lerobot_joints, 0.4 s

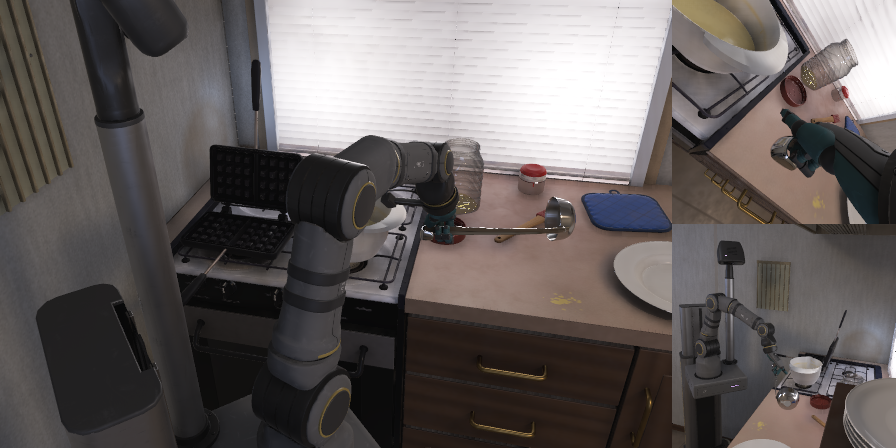R joints -24 11 6 101 -10 46 -6, 450 200 93, -10 -30 -95, 78 56 -26, 0, tips 55 81 66, 19 36 49, 4 40 49. Torso joints 525. Camera -168 -510 730, 42 74 -52, 86 -50 -3
{"j1.pos": -23.7, "j2.pos": 10.8, "j3.pos": 5.9, "j4.pos": 101.3, "j5.pos": -9.9, "j6.pos": 45.5, "j7.pos": -5.8, "grip.pos": 0, "thumb_x.pos": 54.9, "thumb_y.pos": 80.7, "thumb_z.pos": 65.8, "index_x.pos": 18.7, "index_y.pos": 36.0, "index_z.pos": 49.2, "middle_x.pos": 4.2, "middle_y.pos": 39.9, "middle_z.pos": 48.8, "t1.pos": 524.8}

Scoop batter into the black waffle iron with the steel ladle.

{"j1.pos": -23.8, "j2.pos": 10.5, "j3.pos": 7.0, "j4.pos": 97.4, "j5.pos": -5.4, "j6.pos": 51.0, "j7.pos": -5.1, "grip.pos": 0, "thumb_x.pos": 54.5, "thumb_y.pos": 80.5, "thumb_z.pos": 66.5, "index_x.pos": 19.1, "index_y.pos": 38.8, "index_z.pos": 46.5, "middle_x.pos": 4.2, "middle_y.pos": 41.9, "middle_z.pos": 43.9, "t1.pos": 524.9}
